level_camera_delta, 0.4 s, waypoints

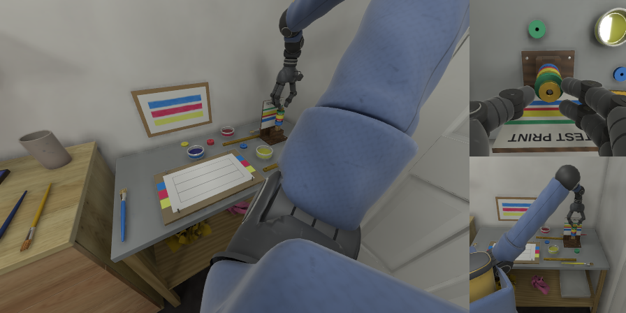R 253 285 831, -1 100 0, -90 -1 -43, 30, tips 0 -27 177, 15 25 178, -15 25 178. Base. Head -63 37. Camera 504, 0 61 79, 100 0 0

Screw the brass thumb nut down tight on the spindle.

R497501501501399500499t500501500i500500500m500500500 B500500500
